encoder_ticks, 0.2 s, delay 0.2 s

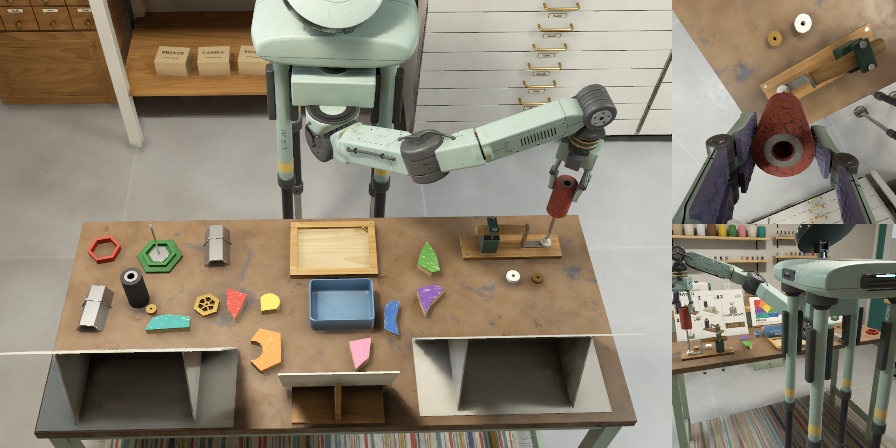R joints -36 119 -82 58 -68 111 -55, 436 545 241, 0 0 -100, -43 -90 0, 48. Torso joints 594. Base. Camera 1614 49 1551, -62 -2 -78, -4 100 1
1641,3397,1110,2708,1271,3308,1428,48,594,0,0,2048

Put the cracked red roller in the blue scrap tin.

1768,3406,1164,2838,1307,3303,1451,40,594,0,0,2048
